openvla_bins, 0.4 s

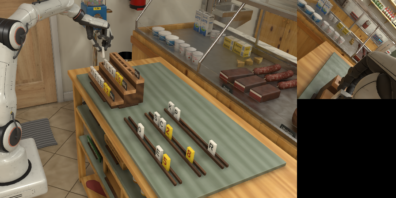R -238 -266 1600, 15 86 49, 87 -35 35, 7, tips 21 50 177, 34 77 179, 9 79 178, -14 61 80, -31 59 72. Base. Camera 784, 6 -86 -51

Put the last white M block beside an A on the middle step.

127 144 138 128 128 128 0 128 128 128 128 128 128 128 128 128 128 128 128 128 128 128 128 128 128
